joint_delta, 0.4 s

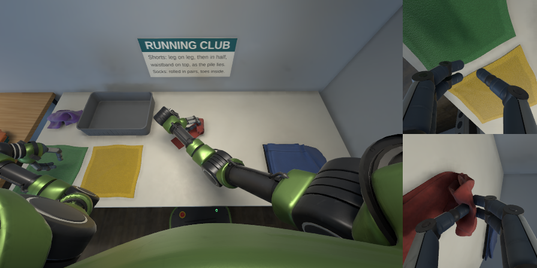R joints -37 29 61 -21 -97 106, 583 -37 861, 29 -83 -48, 16 -45 88, 3, tips 0 -8 141, 12 11 145, -12 12 145. L joints 59 27 85 44 -115 95, 407 635 928, 0 0 -100, 72 -69 0, 20, tips 0 19 145, 12 -18 147, -12 -18 147. Torso joints 631. Base. Camera 99 -4 1619, 48 -6 -87, -11 -99 0

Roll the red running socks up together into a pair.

R494501494498506501498t500522486i500480490m500479489 L500500500500500500501t500500500i500501500m500500500 B500500500
